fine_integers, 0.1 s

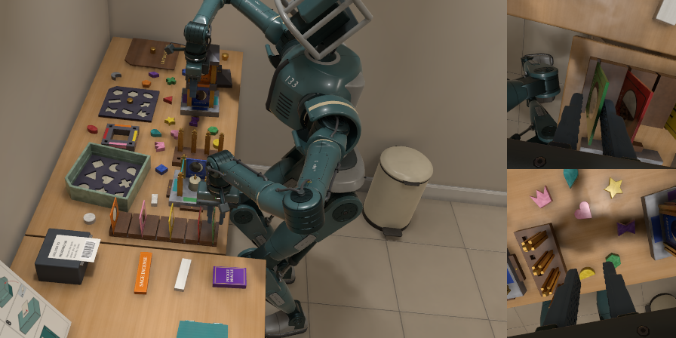R 365 -188 194, 0 0 -100, -17 -99 0, 26. L 329 265 75, 0 0 -100, 98 -18 0, 21. Base. Camera 509 1291 1223, -19 -72 -67, -98 15 12
36538,-18789,19368,31277,-2715,3,2609,32863,26472,7511,-24064,-20127,0,2074,0,0,0

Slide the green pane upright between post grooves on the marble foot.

36565,-18806,19382,31280,-2715,14,2609,32863,26471,7611,-24069,-20115,2,0,-13,-13,0
